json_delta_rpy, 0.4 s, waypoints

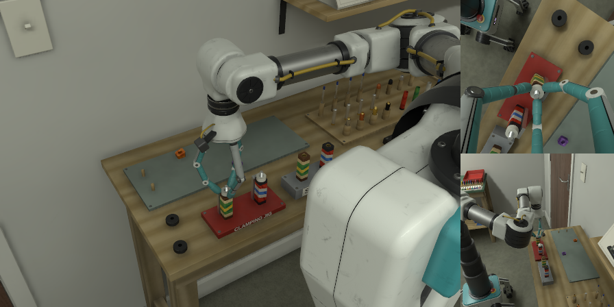R 465 -135 86, -1 0 -100, 99 -15 -1, 19, tips 0 -16 199, 14 8 199, -14 8 199. Camera -102 308 748, 61 -49 -62, -63 -78 -1

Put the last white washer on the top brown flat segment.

{"arm": {"position": {"x": -0.6, "y": -0.2, "z": 0.7}, "rotation": {"roll": -0.4, "pitch": -0.7, "yaw": 0.0}, "grip": 0.13, "thumb": {"thumb_x": 0.0, "thumb_y": -2.2, "thumb_z": -0.2}, "index": {"index_x": 2.3, "index_y": 0.7, "index_z": 0.2}, "middle": {"middle_x": -1.0, "middle_y": 1.0, "middle_z": 0.0}}}
